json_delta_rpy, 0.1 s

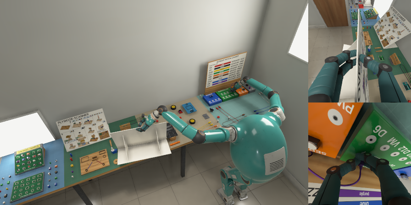R 718 -320 875, 48 24 -84, -57 81 -9, 0, tips 0 -6 143, 12 -2 142, -12 15 147. L 288 850 1216, 16 77 -62, 98 -19 2, 0, tips 0 6 144, 12 -10 145, -12 -5 146. Base. Camera -693 980 2305, 73 -20 -66, -33 -94 -8

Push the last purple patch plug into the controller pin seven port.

{"right": {"position": {"x": -0.1, "y": 0.0, "z": 1.3}, "thumb": {"thumb_x": 0.0, "thumb_y": -1.7, "thumb_z": 0.3}, "index": {"index_x": 0.0, "index_y": 1.9, "index_z": 0.5}, "middle": {"middle_x": 0.0, "middle_y": 1.6, "middle_z": 0.2}}}
